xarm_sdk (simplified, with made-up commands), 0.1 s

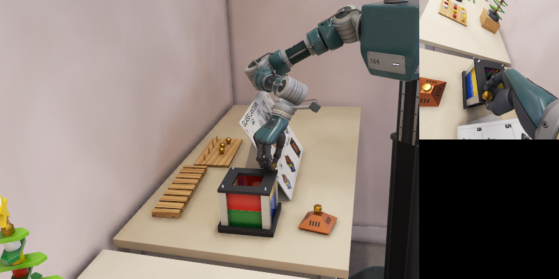R 495 -50 161, 0 1 -100, 99 13 1, 19, tips 5 31 123, 25 63 125, 8 67 126, -10 43 56, -22 42 51. Base. Camera 1223 891 714, -45 -81 -36, -85 51 -9
arm.set_servo_cartesian([495.4, -50.1, 161.0, 179.7, -0.3, 97.4])
arm.set_gripper_position(168)
arm.move_thumb(5.2, 31.0, 122.9)
arm.move_index(25.3, 63.4, 124.9)
arm.move_middle(7.6, 66.5, 126.3)
arm.move_ring(-10.1, 42.7, 55.7)
arm.move_little(-21.8, 41.6, 50.9)
base.move(0.0, 0.0, 0.0)

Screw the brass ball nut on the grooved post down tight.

arm.set_servo_cartesian([495.7, -51.5, 160.5, 179.8, -0.2, 119.4])
arm.set_gripper_position(140)
arm.move_thumb(12.7, 35.4, 122.4)
arm.move_index(23.8, 62.3, 124.3)
arm.move_middle(6.1, 61.5, 124.2)
arm.move_ring(-10.1, 41.2, 61.2)
arm.move_little(-21.3, 40.2, 55.9)
